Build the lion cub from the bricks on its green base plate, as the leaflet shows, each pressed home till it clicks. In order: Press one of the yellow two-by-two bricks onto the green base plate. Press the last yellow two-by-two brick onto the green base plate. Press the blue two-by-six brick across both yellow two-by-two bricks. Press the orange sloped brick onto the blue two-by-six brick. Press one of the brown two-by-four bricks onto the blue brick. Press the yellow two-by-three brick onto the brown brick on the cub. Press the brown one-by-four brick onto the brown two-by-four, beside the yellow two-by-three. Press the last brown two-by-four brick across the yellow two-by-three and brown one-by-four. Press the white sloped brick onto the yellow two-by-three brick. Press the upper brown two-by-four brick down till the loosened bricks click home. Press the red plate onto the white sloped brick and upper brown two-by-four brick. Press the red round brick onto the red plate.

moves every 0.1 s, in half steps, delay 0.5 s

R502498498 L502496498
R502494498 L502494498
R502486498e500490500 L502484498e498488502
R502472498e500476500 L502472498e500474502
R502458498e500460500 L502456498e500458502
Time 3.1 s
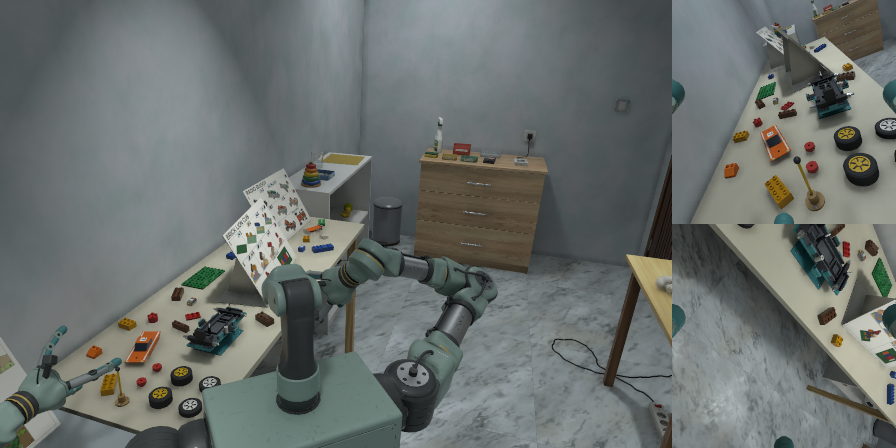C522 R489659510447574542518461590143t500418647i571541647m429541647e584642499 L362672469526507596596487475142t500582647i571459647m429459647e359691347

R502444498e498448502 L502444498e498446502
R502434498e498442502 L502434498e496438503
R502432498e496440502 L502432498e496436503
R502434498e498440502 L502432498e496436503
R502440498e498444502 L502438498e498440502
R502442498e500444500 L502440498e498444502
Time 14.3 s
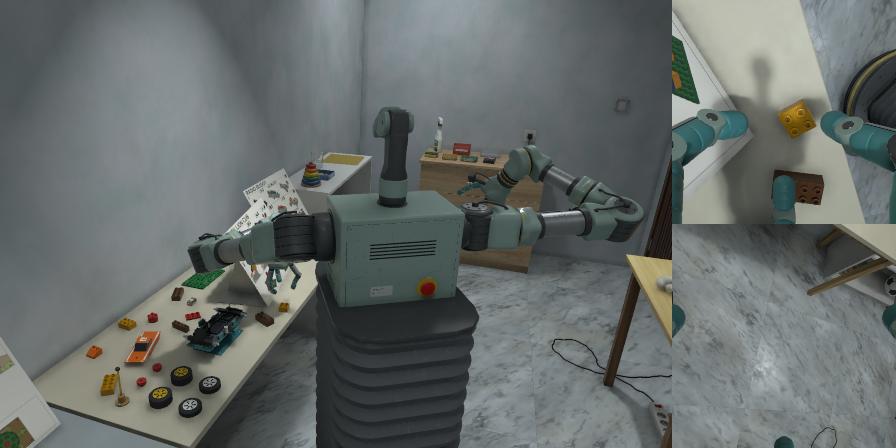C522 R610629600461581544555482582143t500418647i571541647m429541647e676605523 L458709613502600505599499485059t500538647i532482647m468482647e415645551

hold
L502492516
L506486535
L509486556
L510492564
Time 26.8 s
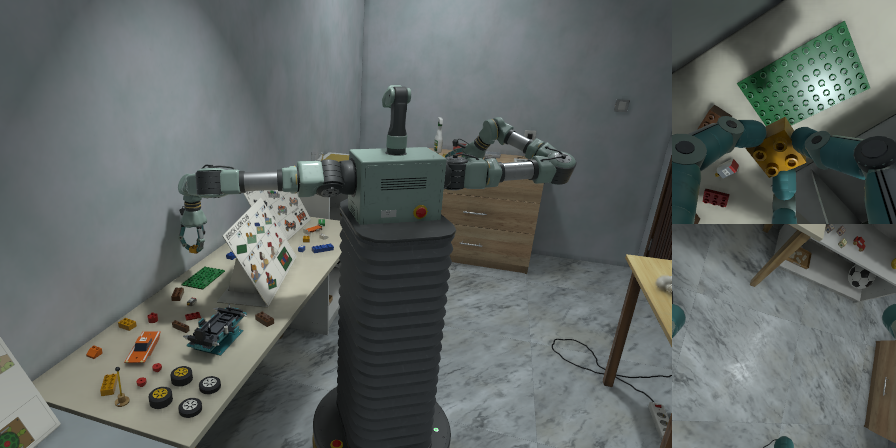C522 R628629723461581544555482582143t500418647i571541647m429541647e694604646 L370692664498600497531503595024t500514645i520489646m480489646e405611608

L504566498
L502538498
hold
hold
L500498498
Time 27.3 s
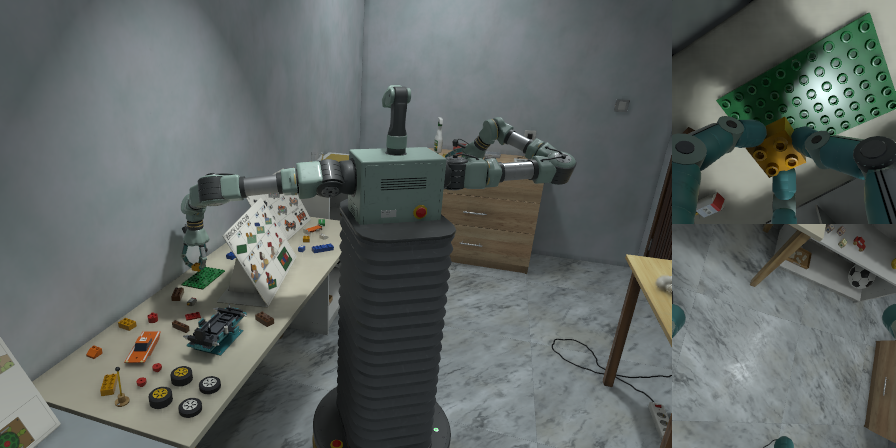C522 R627629723461581544555482582143t500418647i571541647m429541647e694604646 L371714663499600497532503595024t500515645i520489646m480489646e405619613

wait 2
L502498496500502500500i458516468m542516468
L503500494
L503504492502502500500
L501506494
L500508496
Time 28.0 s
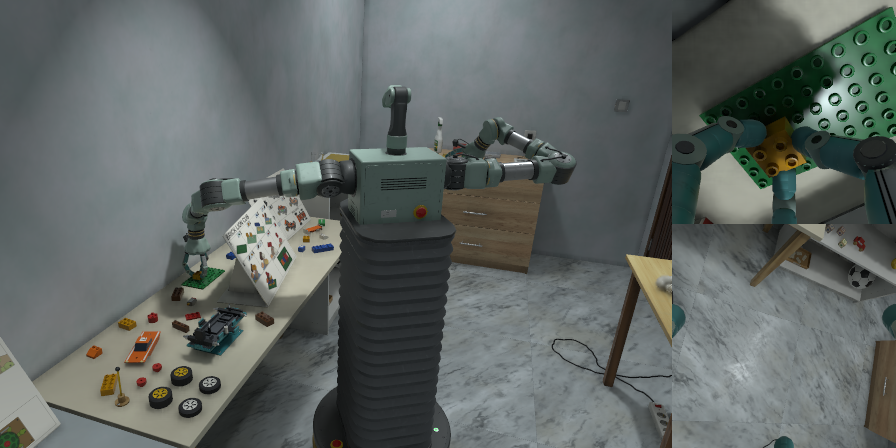C522 R628629723461581544555482582143t500418647i571541647m429541647e694604646 L371718663498600497532503595024t500515645i520489646m480489646e406622614

L500506498
hold
hold
hold
L502500498
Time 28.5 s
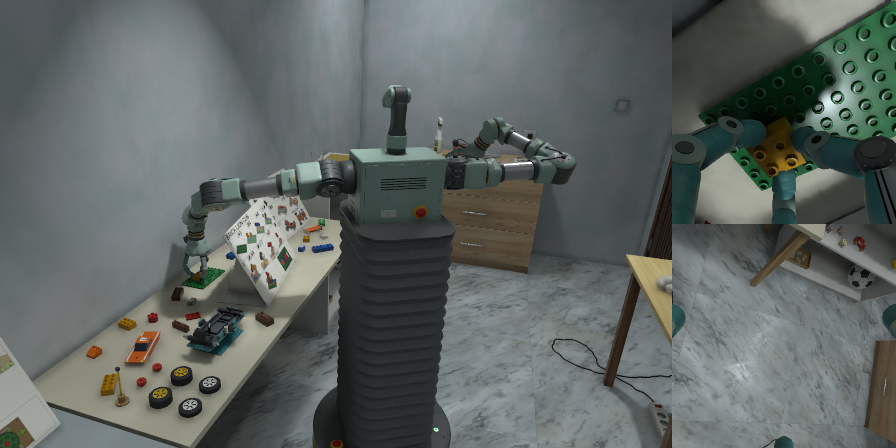C522 R628629722461581544555482582143t500418647i571541647m429541647e694604646 L371719663498600498532502595024t500514645i520489646m480488646e406623614

L502510498t500482490i458515468
L502520498
L502526498
L502528498
Lt500483491i458515469m541515469
Lt500474482i463521472m537521472
hold
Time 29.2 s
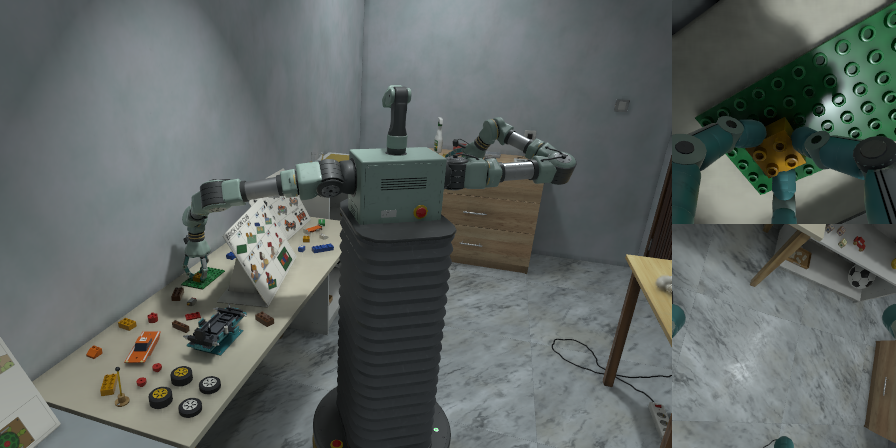C522 R628629722461581544555482582143t500418647i571541647m429541647e694604646 L371720663498600498532502595024t500514645i520488646m480488646e406623615

hold
L500522496
L500520496
hold
hold
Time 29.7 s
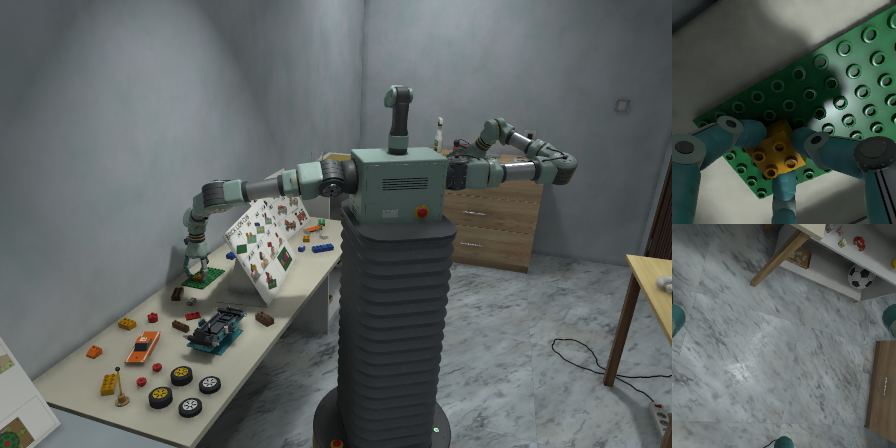C522 R628629723461581544555482582143t500418647i571541647m429541647e694604646 L371721663498600498532502595022t500512643i520490645m480490645e406625615

hold
L498502498t500488493i479511489m521511489
L500500496t500501500i499500500m501500500
Lt500502500i501499500m499499500
Lt500502500i502499500m499499500
Lt500503500i502498500m498498500
Lt500508501i504497500m497497500
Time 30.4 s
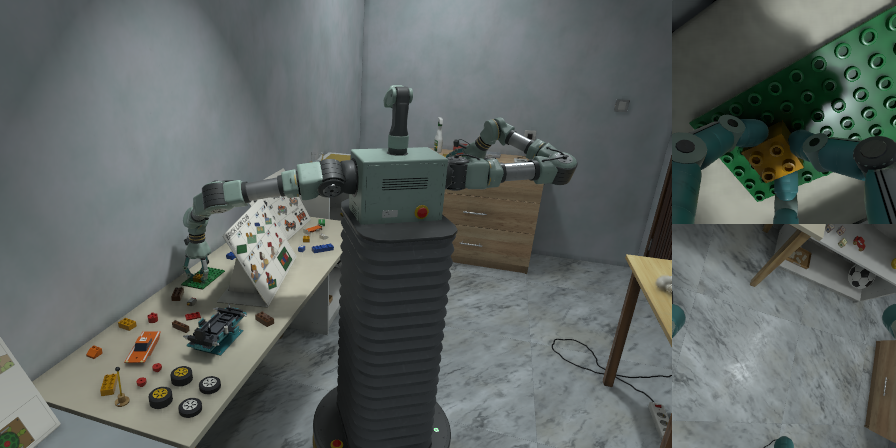C522 R628629723461581544555482582143t500418647i571541647m429541647e694604646 L371721663498600498532502595022t500512643i520490645m480490645e406625616

Lt500512502i505495501m495495501
Lt500510503i506494502m495494502
Li506494502m494493502
L500500496t500505502i508493503m491493503
L500496496t500506502i508493503m491492503
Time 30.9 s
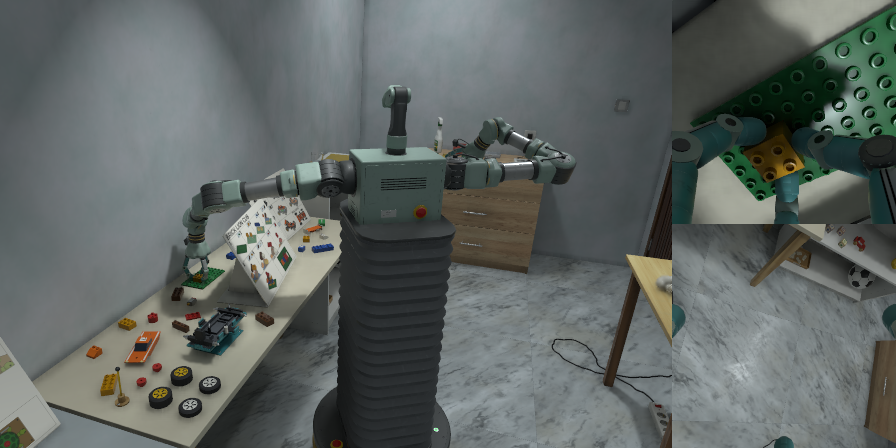C522 R628629723461581544555482582143t500418647i571541647m429541647e694604646 L371721663498600498532502595028t500516643i523489645m477490645e406624615

L502486498t500507502m492494503
L502458500500498500500t500506501i504497501m493495502
L504424502500492500500t500510500i501500499m496499500
L509388507500482500500i501501499m499501499
L518368514500472500500t500504500m501502499
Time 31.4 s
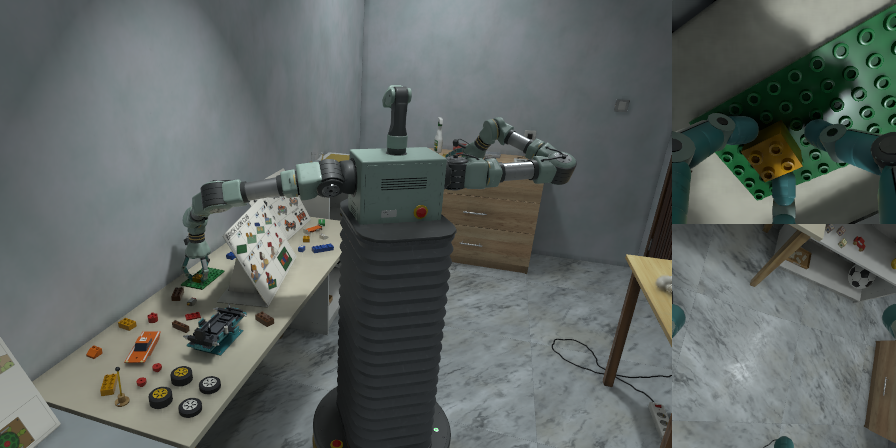C522 R628629722461581544555482582143t500418647i571541647m429541647e694604646 L371721663498600498532502595046t500527646i529483647m472483646e406624615

L527358523500464500500t500501500
L533358530500460500500
L540364539500458498500
L547370546500458498500
L556376555500458498500
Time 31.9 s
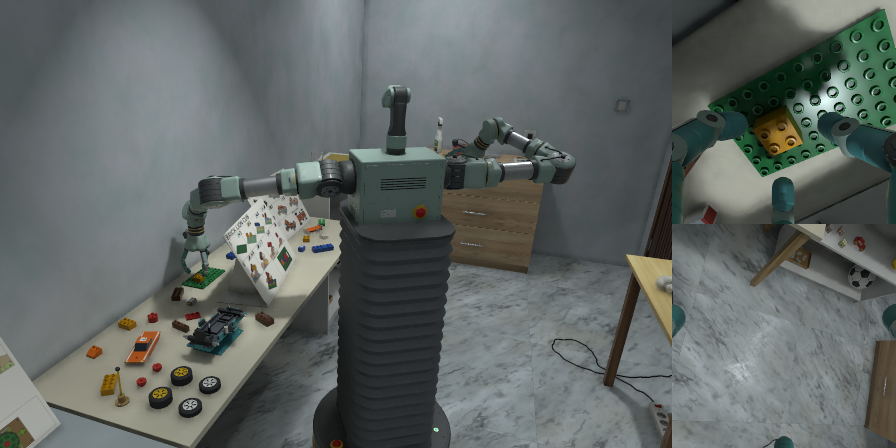C522 R627629723461581544555482582143t500418647i571541647m429541647e694604646 L372706664498600498525503597060t500538647i532481647m466480647e405615610

L563382562500460500500
L572392569500460500500
L580402576500460500500
L585416583500458498500
L590426589500458498500
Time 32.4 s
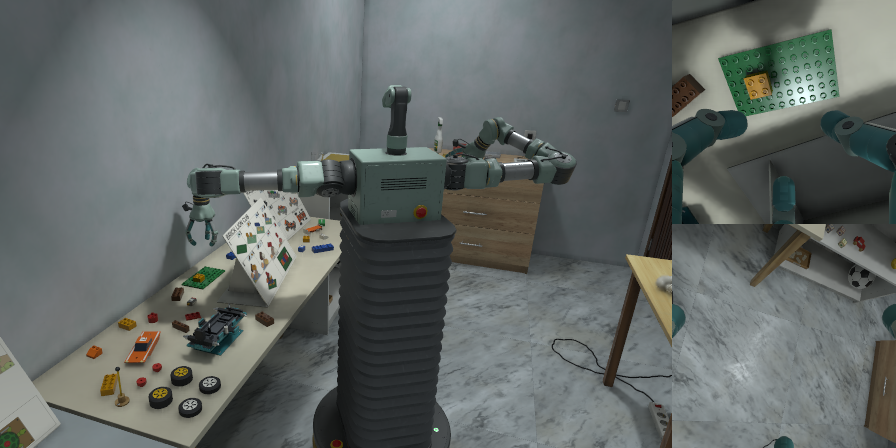C522 R628629723461581544555482582143t500418647i571541647m429541647e694604646 L380681671499600498499502600060t500538647i533481647m467481647e405609608

L593440594500458498500e506510603
L597452598500460500500e511496612
L601466601500460500500e515486609
L603478601500460500500e521482611
L603490601500460500500e527484610
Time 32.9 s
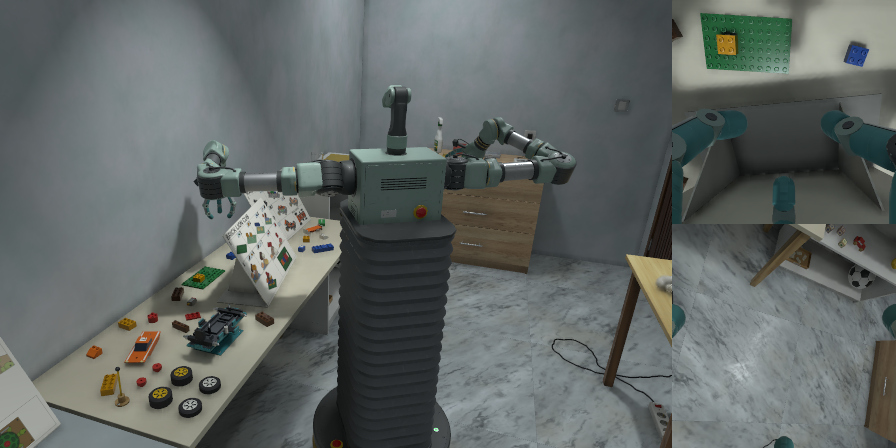C522 R628629723461581544555482582143t500418647i571541647m429541647e694604646 L396659689500600498467502594060t500538647i533481647m467481647e405614621

L603502601500458500500e533484611
L601514601500458500500e541496612
L599526598500458500500e547504610
L597538598502460500500
L595548596502460500500
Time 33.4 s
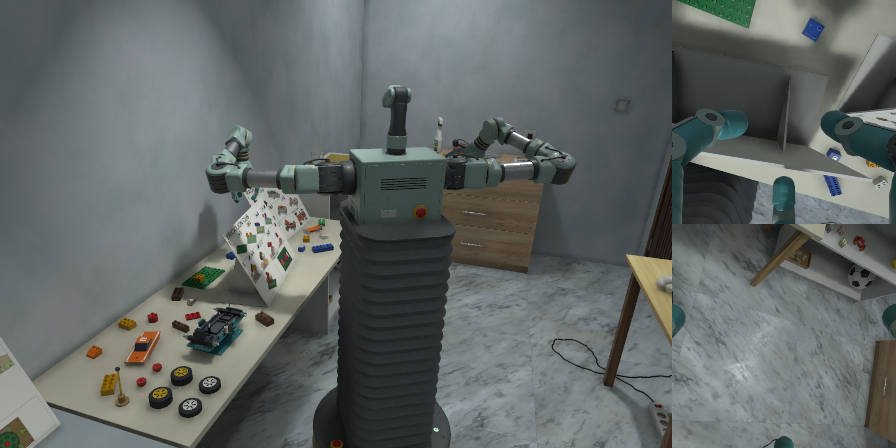C522 R628629723461581544555482582143t500418647i571541647m429541647e694604646 L417652710501600498441502581060t500538647i533481647m467481647e408612644

L594560592502458500500
L590570585502458500500e568542591
L585580581502458500500
L580588576502460500500
L574598571502460500500e576552570
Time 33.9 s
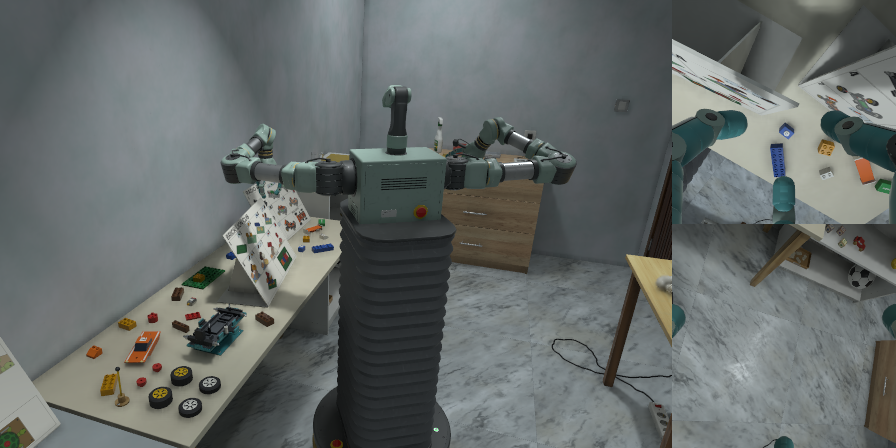C522 R628629723461581544555482582143t500418647i571541647m429541647e694604646 L436657729501600498422502563060t500538647i533481647m467481647e418614666

L571606567502460500500e577550562
L564614558502458500500e578552556
L558620551502458500500
L549624542502460500500
L540624535502462500500e580560536
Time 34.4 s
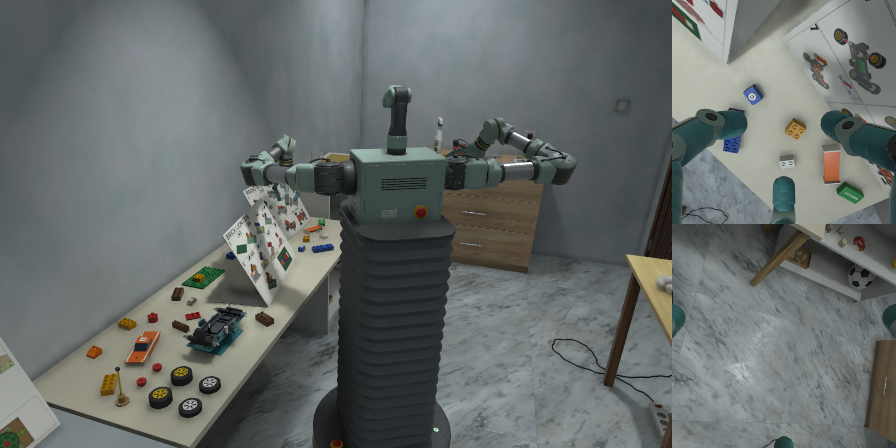C522 R628629723461581544555482582143t500418647i571541647m429541647e694605646 L454673747501600499407501537060t500538647i533481647m467481647e432624682

L531610524502466500500
L520588517502472500500
L511554507
hold
L500506498500498500500
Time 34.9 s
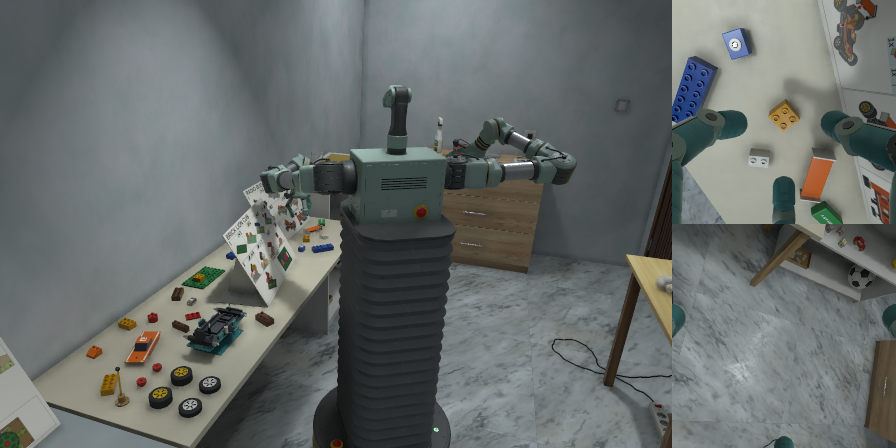C522 R628629723461581544555482582143t500418647i571541647m429541647e694604645 L467697759501600499400501509060t500538647i533481647m467481647e448636692

hold
hold
hold
L496512502502504502500
L491528507502506502500
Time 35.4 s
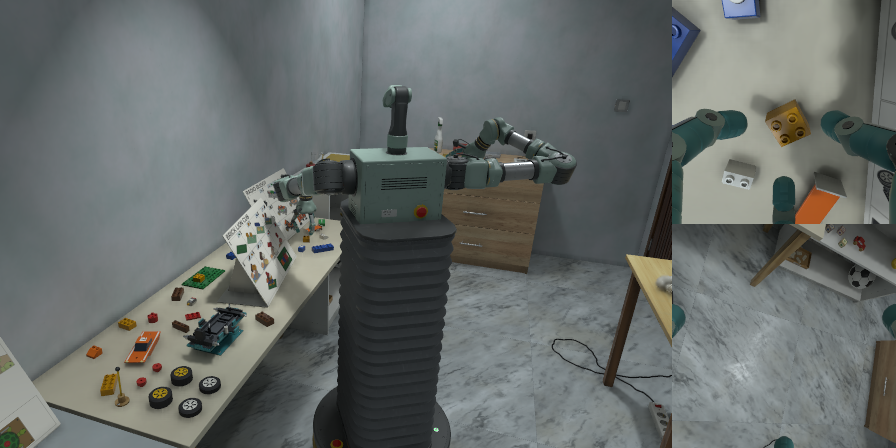C522 R628629723461581544555482582143t500418647i571541647m429541647e694604645 L470712762501600499400501494060t500538647i533481647m467481647e455641694

L489542505502506502500
L494542503t500495500i496503500m504503500
L496534498t500494500i495503500m505503500
L498524498t500494500i495503500m505503500
L498512496t500494500i495503500m505503500
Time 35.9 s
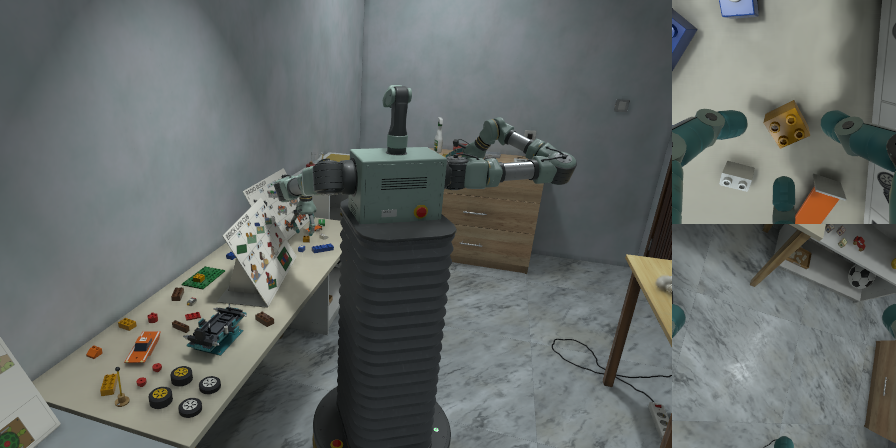C522 R628629723461581544555482582143t500418647i571541647m429541647e694604645 L470714763500600500400500495060t500538647i533481647m467481647e457642694

Lt500494500i495503500m505503500
Lt500494500i495503500m505503500
Lt500494500i495503500m505503500
Lt500494500i495503500m505503500
Lt500494500i494503500m506503500
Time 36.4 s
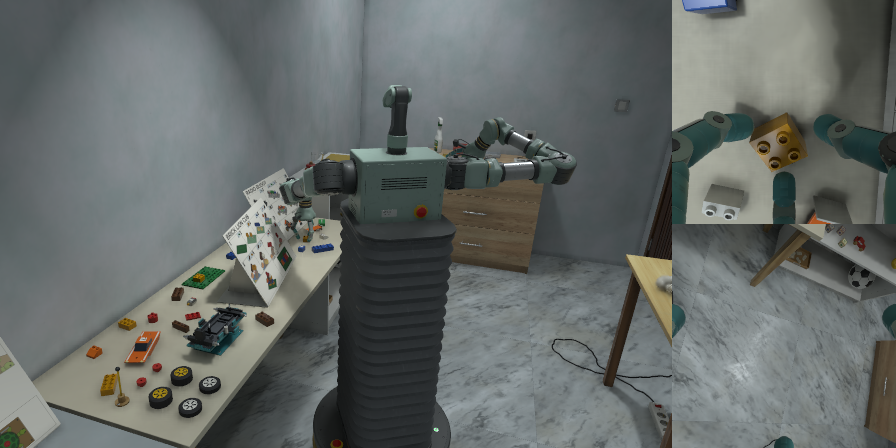C522 R628629723461581544555482582143t500418647i571541647m429541647e694604645 L469721763500600500400500496047t500531647i528484647m472484647e461645695

Lt500494499i499500499m501500499
Lt500494500
Lt500494497i489506495m511505495
Lt500483491i473515485m527515485
L497498496t500474483i462522473m538522473
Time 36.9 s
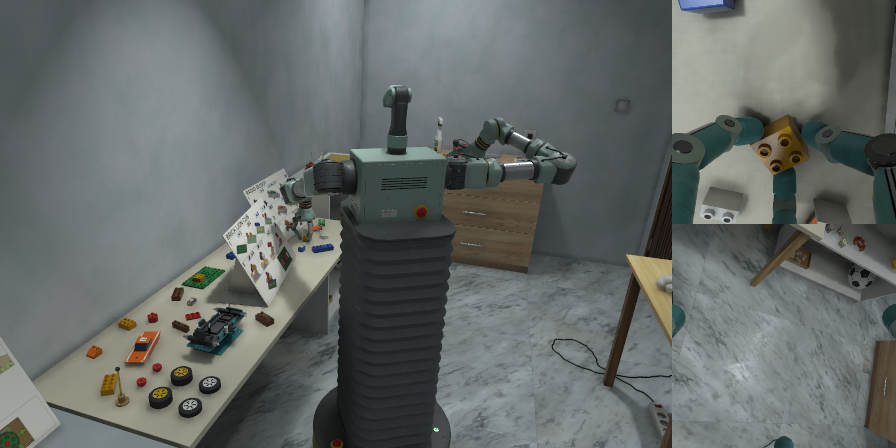C522 R628629723461581544555482582143t500418647i571541647m429541647e694604645 L469721763500600500400500496031t500521647i522488648m478488648e461645695

Lt500473482i460520469m541522468
Lt500477485i460515471
Lt500493496i458508470m543514467
Lt500500504i478505485m525509482
Lt500501505i478503487m523507484
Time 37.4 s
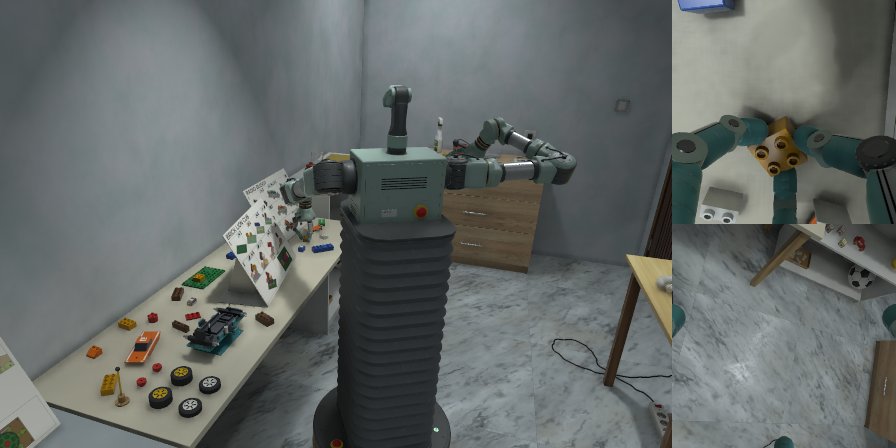C522 R628629723461581544555482582143t500418647i571541647m429541647e694604645 L469722763500600500400500496017t500508641i520497645m479493646e461645695

Lt500519517i506487511m494490509
Lt500515516i504488509m496492507
Lt500514515i501490507m498494506
Li496495502m504496502
L500496496i492498500m507499500
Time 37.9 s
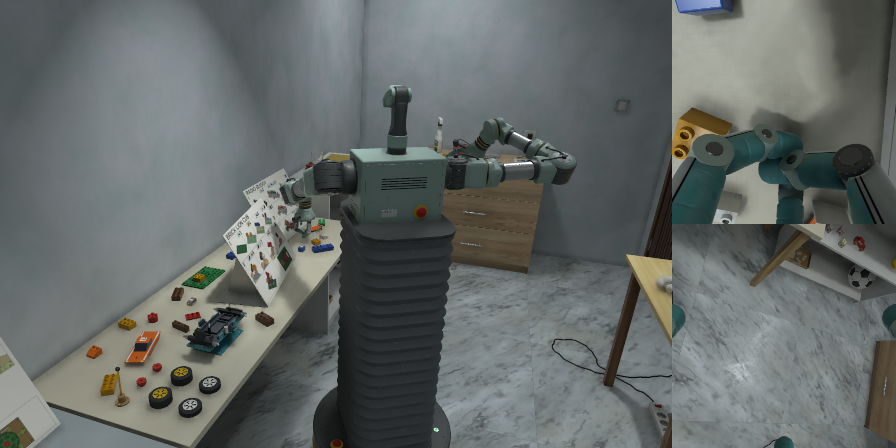C522 R628629723461581544555482582143t500418647i571541647m429541647e694604645 L469722763500600500400500496000t500489630i504507639m495502640e461645695

Lt500507504i493497498m506498498
Li493497498m506498498
Lt500506503i492498497m507499497
Lt500504503i490499496m509500496
hold
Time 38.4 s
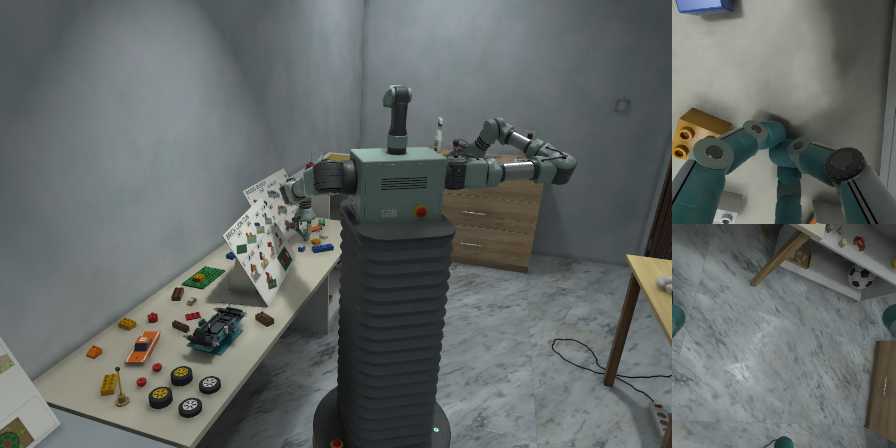C522 R628629723461581544555482582143t500418647i571541647m429541647e694604645 L469722763500600500400500496002t500497642i512500648m488498648e461645695

hold
Lt500505503
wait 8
L500472496500502500500
L498448496500506504500i492501496m508501496
L493436493501514512500t500513505i498497498m502497498
L489442489502524520500t500524505i510490499m491491499
L482454484503532527500t500534505i518486499m483486499e468462498
L478460479503534529500t500526502i516485500m484487500e464462494
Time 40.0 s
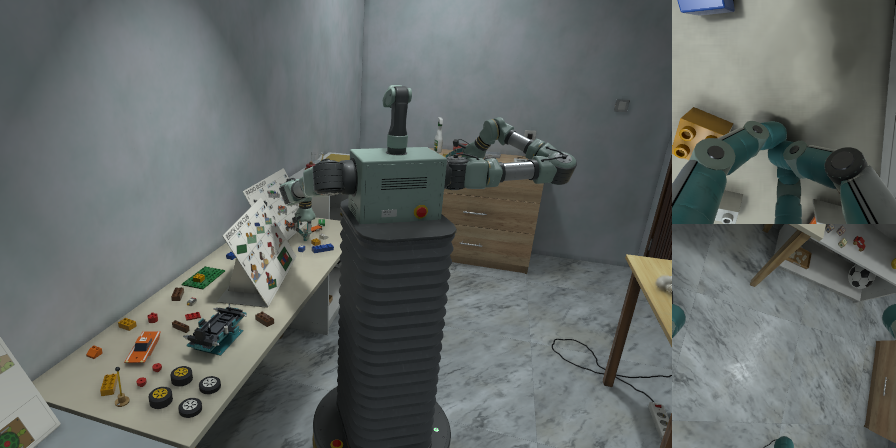C522 R628629723461581544555482582143t500418647i571541647m429541647e694604645 L469721763500600500400500496002t500496642i511500648m488498648e461645695

L471468474505534529500t500517500e461460493
L469474472505534529500e459462487
L463480471507536529500e459462487
L463482471509534527500e459458487
L461488469509534527500
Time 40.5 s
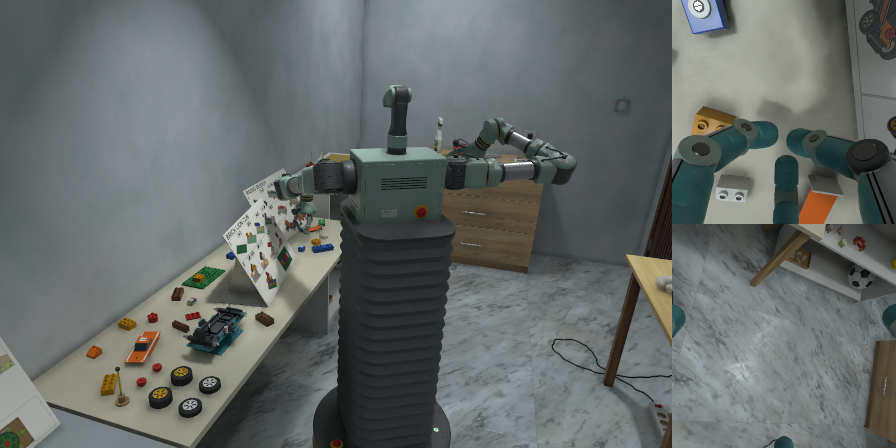C522 R628629723461581544555482582143t500418647i571541647m429541647e694604645 L466710762486599503402486513038t500526647i525488647m476487646e453637694

L461492469511534527500
L462496467513536526500e460472477
L461498469515536526500e461468475
L461504469515534524500e466472478
L465508472515532522500e469482476
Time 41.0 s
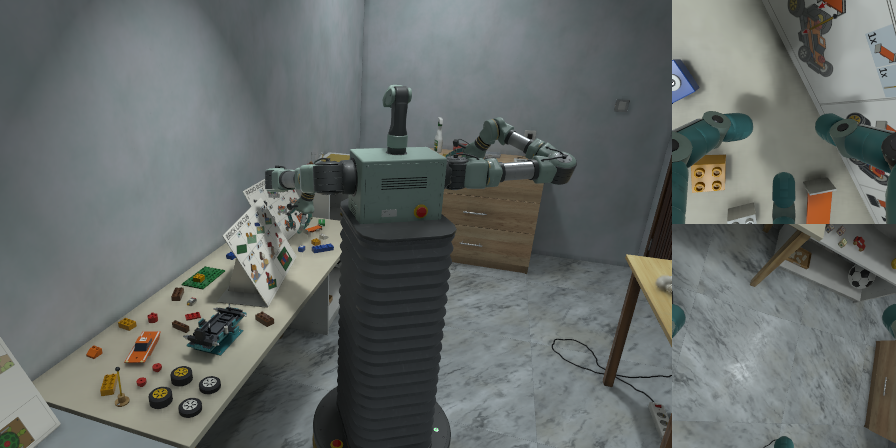C522 R628629723461581544555482582143t500418647i571541647m429541647e694604645 L460706757470595512411467533051t500534647i529483647m471483647e443629690

L476508479510524515500e478492481
Le489498491
hold
L498498498
hold
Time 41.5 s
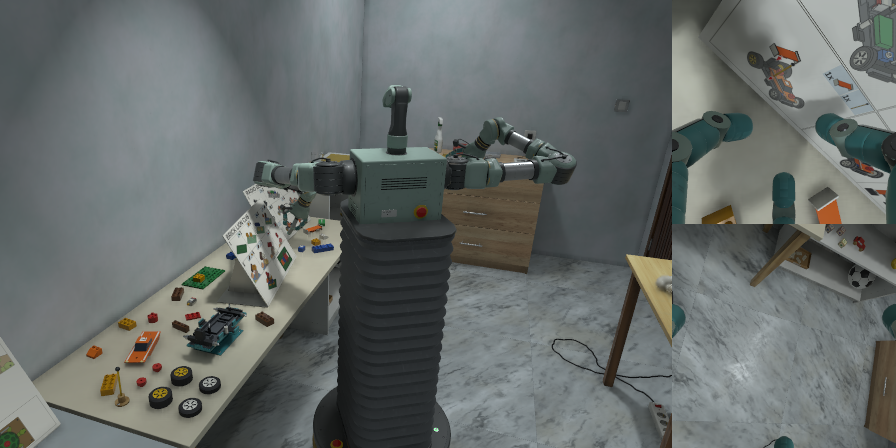C522 R628629723461581544555482582143t500418647i571541647m429541647e694604645 L451706752458585530430448549051t500534647i529483647m471483647e435624685

hold
B498501495
B493504482
B485508464
B479511448
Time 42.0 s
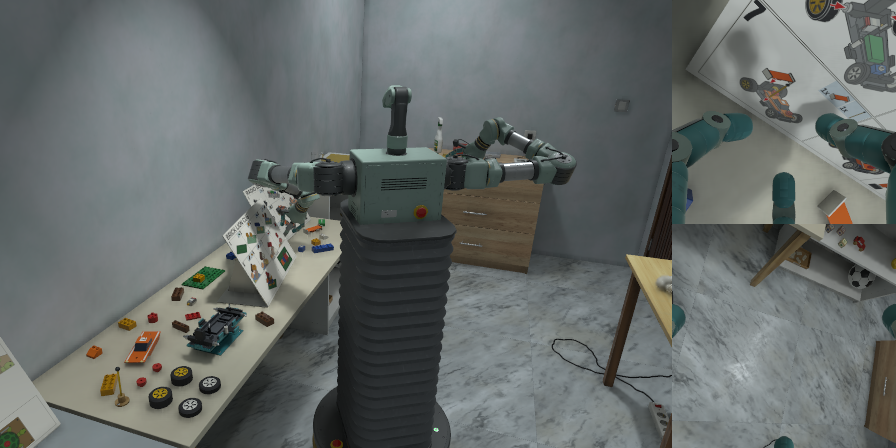C522 R628629723461581544555482582143t500418647i571541647m429541647e694605646 L449707750456582537437443552051t500534647i529483647m471483647e433623684

B475513438
B474514436
B476513442
B481510455
B489506472
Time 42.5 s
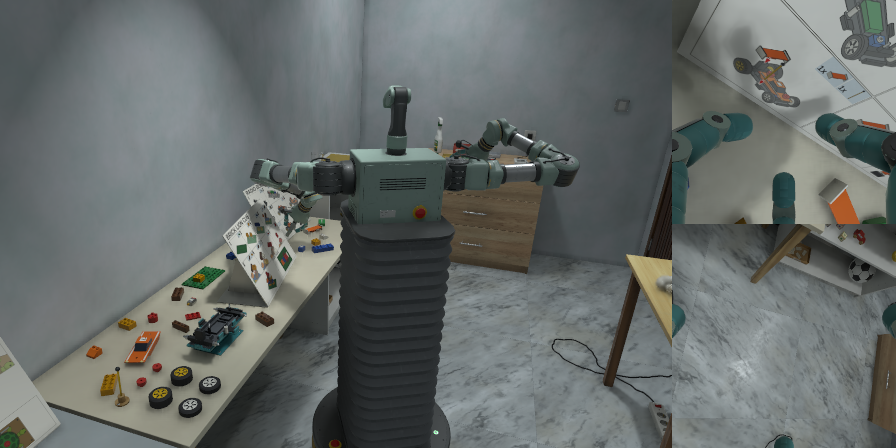C522 R635629711465581547562482577143t500418647i571541647m429541647e694605627 L459707754460582540442443558051t500534647i529483647m471483647e437623688

L500502504500500500500
hold
hold
L500496498
hold
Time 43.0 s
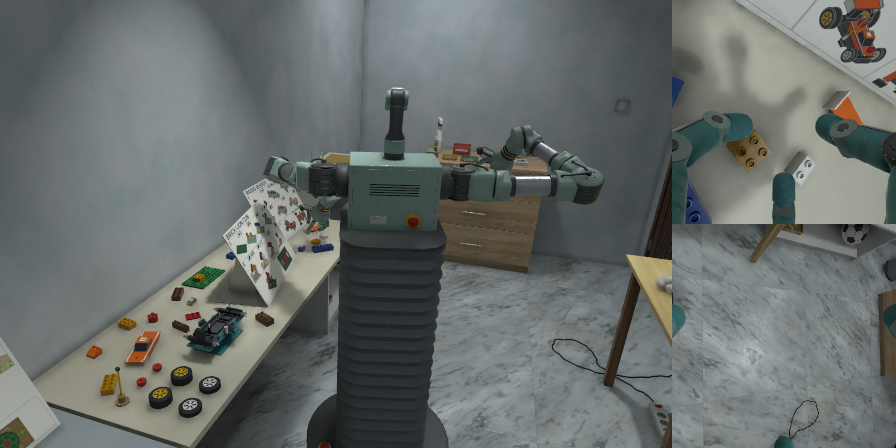C522 R646628681474581553574481564143t500418647i571541647m429541647e689605591 L481706755467582547453443567051t500534647i529483647m471483647e448623696

hold
hold
hold
hold
hold
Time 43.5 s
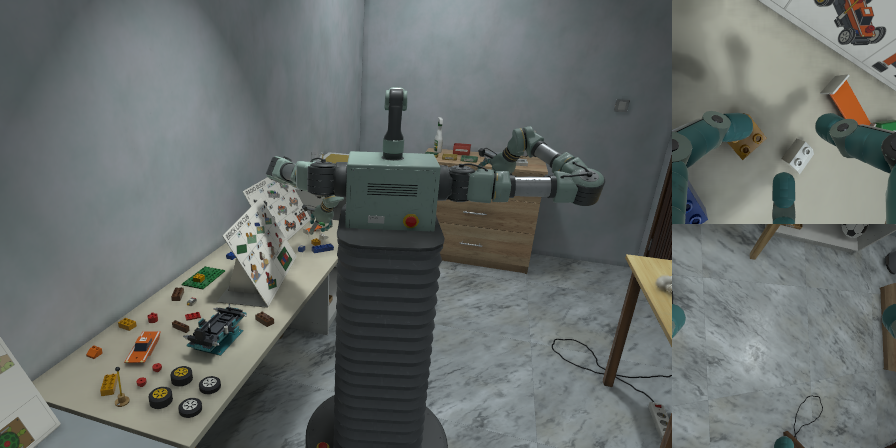C522 R646629682474581553574482564143t500418647i571541647m429541647e689605590 L481707757467582547453443567051t500534647i529483647m471483647e448623697

hold
hold
hold
L496514498
L496530498
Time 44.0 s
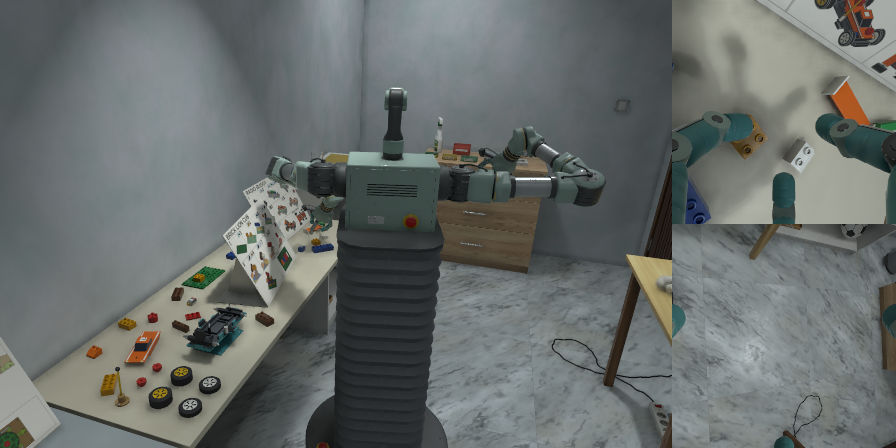C522 R646629682474581553574482564143t500418647i571541647m429541647e689605590 L481707756467582547453443567051t500534647i529483647m471483647e448623697

L496544498500498500500
L496546498
L496546498
L496542498
L498534498
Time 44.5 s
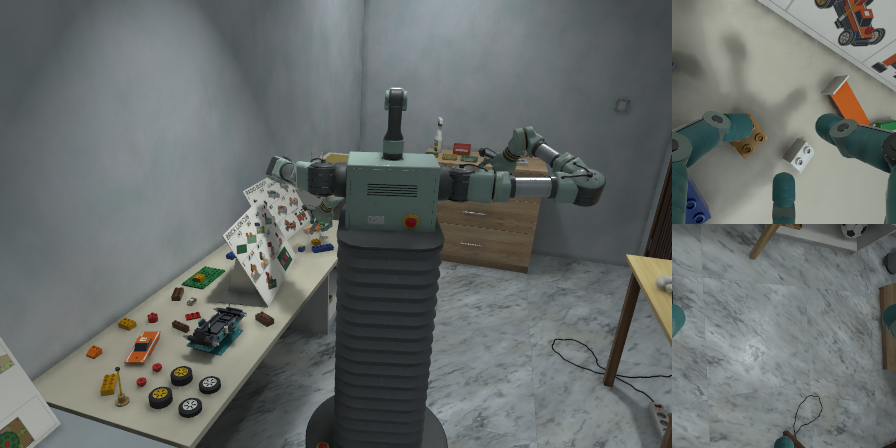C522 R646629682474581553574482564143t500418647i571541647m429541647e689605590 L481709756467582547453443567051t500534647i529483647m471483647e449625696

L498524498
hold
hold
L498500498
Lt500496500i496503500m504502500
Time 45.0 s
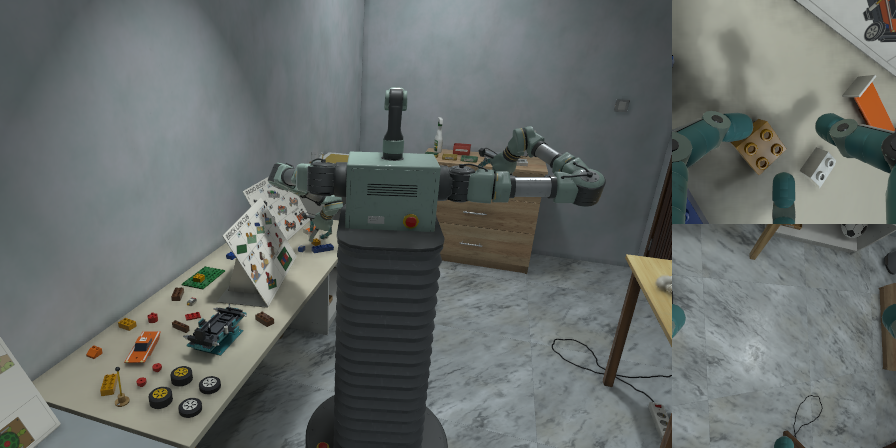C522 R646629682474581553574482564143t500418647i571541647m429541647e689605590 L481718756467582547452443567051t500534647i529483647m471483647e451631696

Lt500488500i489506500m511506500
Lt500488500i489506500
Lt500496499i494503498m506503498
Lt500488495i482510491m517510491
Lt500480489i471516481m528516482
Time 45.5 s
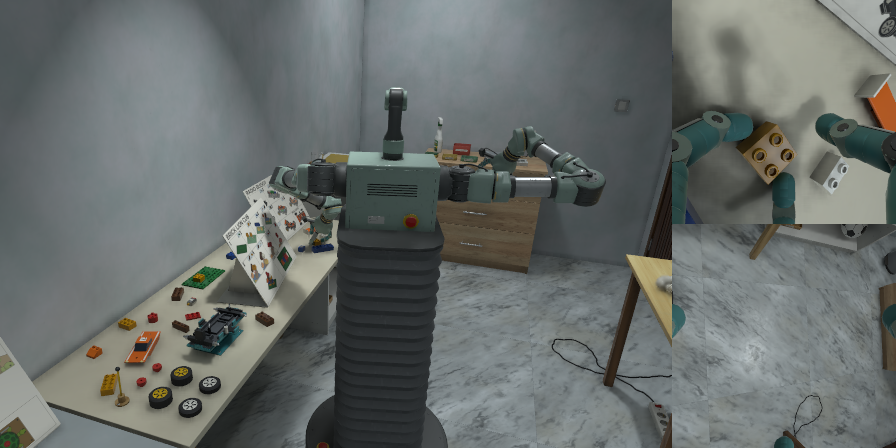C522 R646629682474581553574482564143t500418647i571541647m429541647e689605590 L481720756467582547452443567047t500532647i528484647m473484647e451633696

Lt500475486i465518475m534518476
Lt500483490m535514477
Lt500491495i471511482m530510482
hold
Li471510482
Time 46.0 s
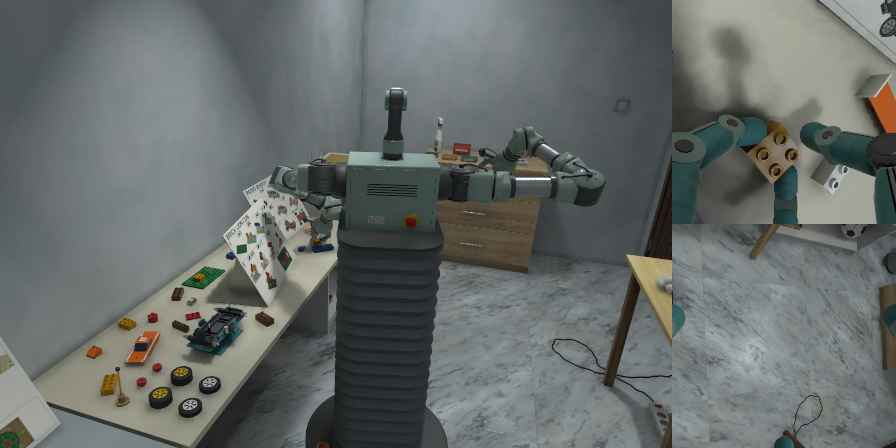C522 R646629682474581553574482564143t500418647i571541647m429541647e689605590 L481720756467582547452443567022t500514642i521494645m479494645e451633696

Lm529509483
hold
hold
L498464498500498500500i470509482m530510482
L494428497500494500500
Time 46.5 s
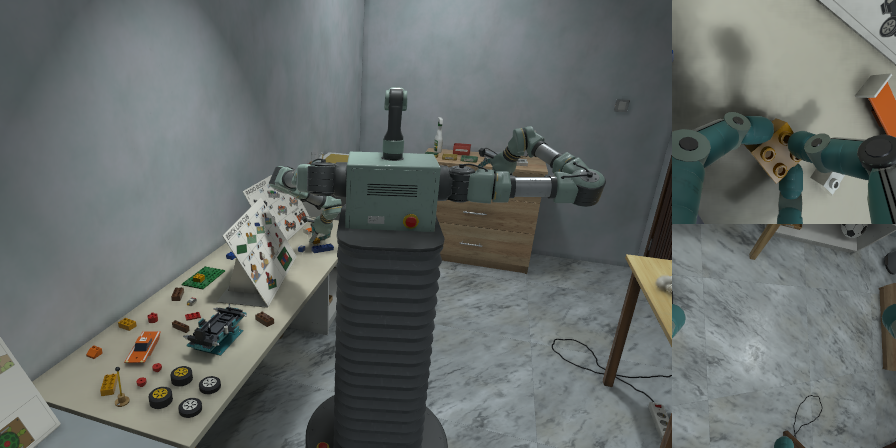C522 R646629682474581553574482564143t500418647i571541647m429541647e689605590 L481720756467582547452443567020t500512641i521495645m479494644e451633696

L486388496500480500500e492418515
L477370493498466500500e498398518
L465360490498454500500e496390514
R498498498 L456360483498450498500e488402503
L444364477498448498500i469509482m530509482e479408491
L437368472498448498500
L425374467498450500500
L418382462498450500500
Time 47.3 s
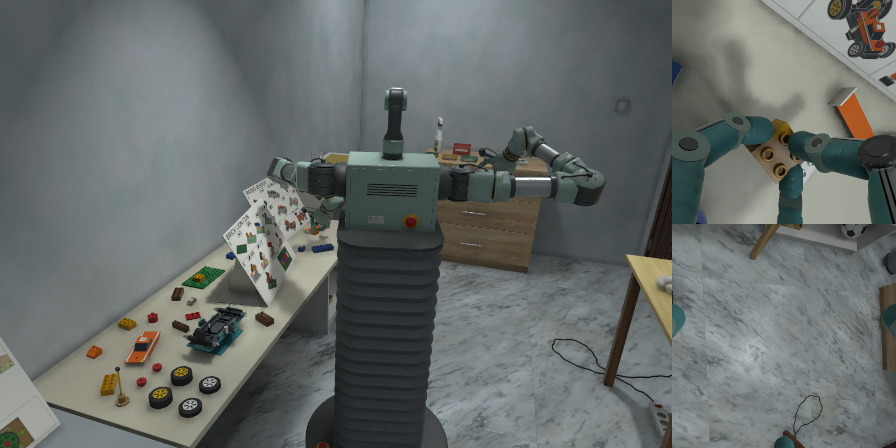C522 R646629682474581553574482564143t500418647i571541647m429541647e689604590 L478700755460582541443443559020t500512641i520495645m479494644e449617698

L408390457500450500500
L405400452500448500500t500492496i469509481m531508482
L398410445500448500500
L392420443498450498500
L385432438498450498500i469508482
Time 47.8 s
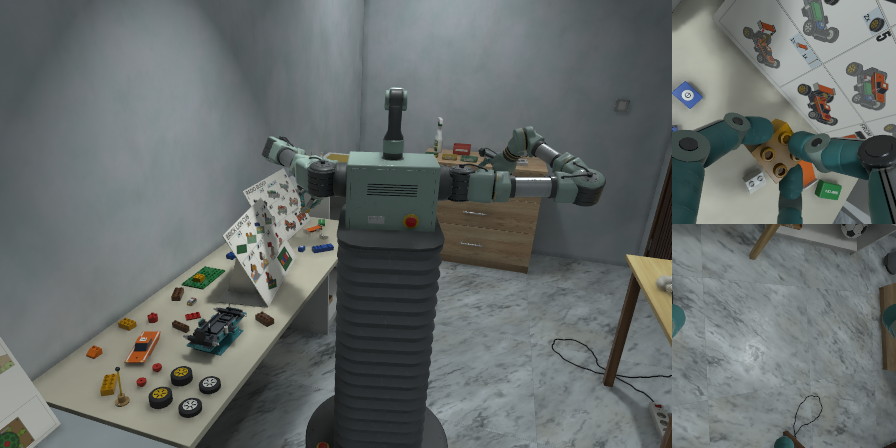C522 R646629682474581553574482564143t500418647i571541647m429541647e689605590 L466676750450583525426444538020t500512641i520494645m479494644e443599694

L381442433498450498500t500492496
L378456429500448500500t500493496m531507482
L378466425500450500500
L376482423500450500500i470507483m530507483
L377494421500450500500
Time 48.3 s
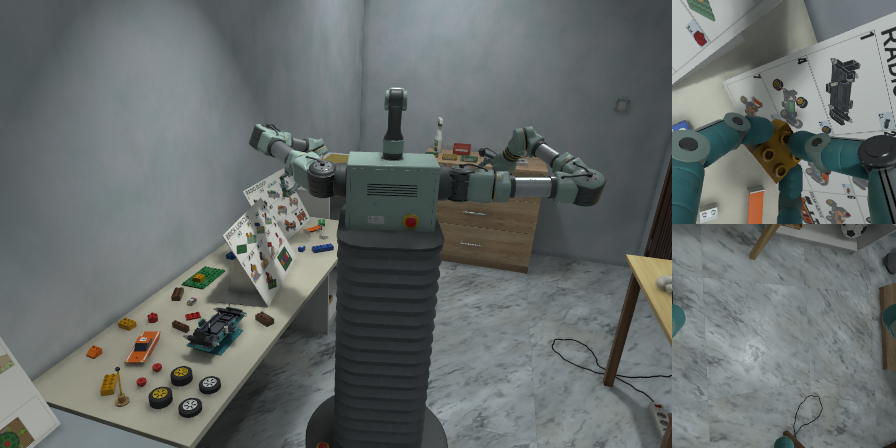C522 R646629682474581553574482564143t500418647i571541647m429541647e689605590 L446657740445583506417445509020t500512641i520494645m479494645e431589683

L379510417500448500500
L383524417500448500500i469507482
L387540416500450500500t500494497
L393552415500450500500m531507482
L401566416500450500500
